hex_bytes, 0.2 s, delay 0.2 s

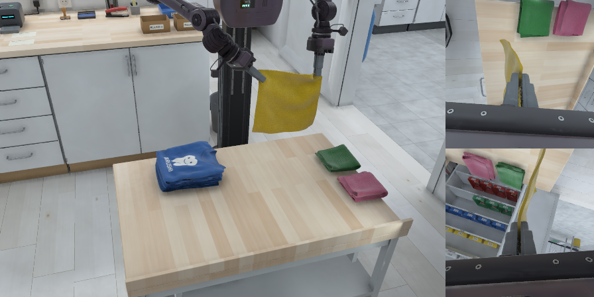R 141 599 1302, 76 65 3, -35 38 86, 3. L 345 600 1361, -2 96 -27, 25 -26 -93, 3. Base. Camera 1713, 1 56 83, 100 -2 0

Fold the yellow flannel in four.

87984D879800800800FFF8157C98B1800800800FFF800800800
